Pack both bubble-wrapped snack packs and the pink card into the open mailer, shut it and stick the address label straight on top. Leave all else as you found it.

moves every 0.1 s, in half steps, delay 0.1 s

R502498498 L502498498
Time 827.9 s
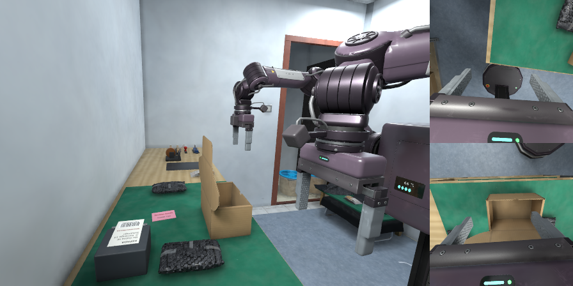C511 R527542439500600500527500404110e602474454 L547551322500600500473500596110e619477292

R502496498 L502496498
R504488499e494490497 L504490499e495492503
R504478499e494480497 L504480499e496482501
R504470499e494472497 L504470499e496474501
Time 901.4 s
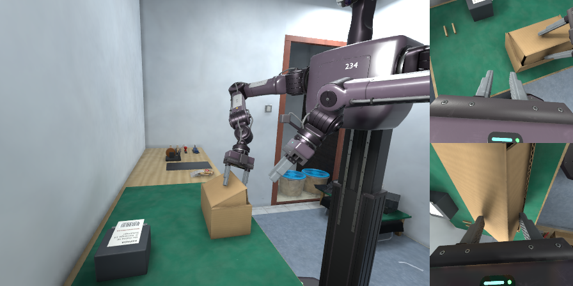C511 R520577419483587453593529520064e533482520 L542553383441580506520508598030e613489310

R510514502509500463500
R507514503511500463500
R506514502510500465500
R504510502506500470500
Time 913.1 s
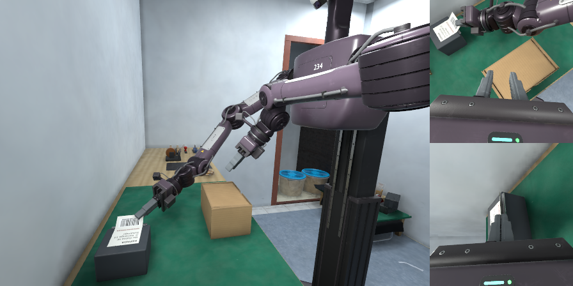C511 R441589386443536426490586549000e524513476 L514553405444580521545508589030e563489316

R502486500
R502480500
R502472500e487480505
R504468498e487476506
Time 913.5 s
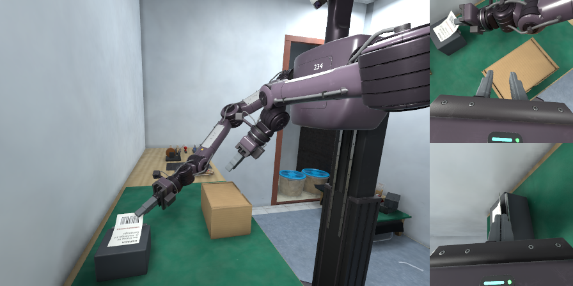C511 R442586386443536426490586549000e522511478 L514553405444580521545508589030e563489316

R504466498e489478509
R504464497e489478511
R502458496e488476513
R504456497e488474513
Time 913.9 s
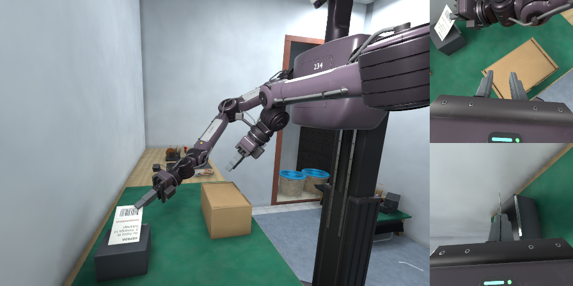C511 R442580385443536426490586549000e519505481 L514553405444580521545508589030e563489316

R504452497e488472513
R504450497e488470513
R502454496
R502466496
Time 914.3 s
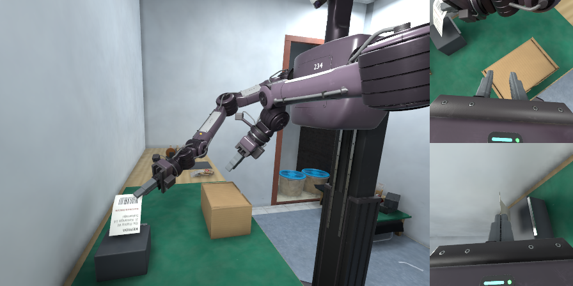C511 R442569384443536426490586549000e516498486 L514553405444580521545508589030e563489316

R502480500
hold
R502496500
hold
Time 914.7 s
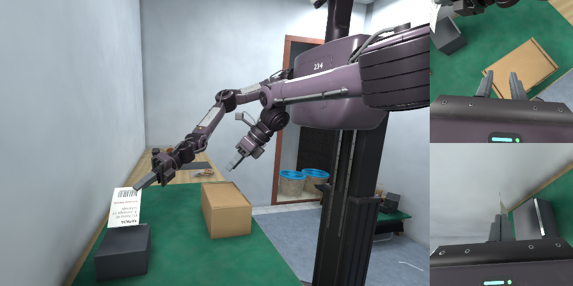C511 R442565384443536426490586549000e515495487 L514553405444580521545508589030e563489316

hold
R517490508496494500500 L504498502496504498505
R536484518492488499500 L504500502493508493500
R562484538488484499500 L502502504489516489500
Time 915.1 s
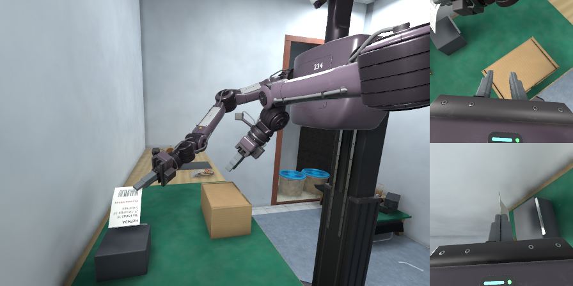C511 R443564384445535424489587548000e515494489 L514553405445581521546508588030e562489316

R583486550486482498500e510490566 L503504508484522486500
R594488556484482496500 L505502509482524484500
R596490556484482496500e527506576 L505502509482526482500
R596492558484486496500e537514579 L503504506484526484500e470468529
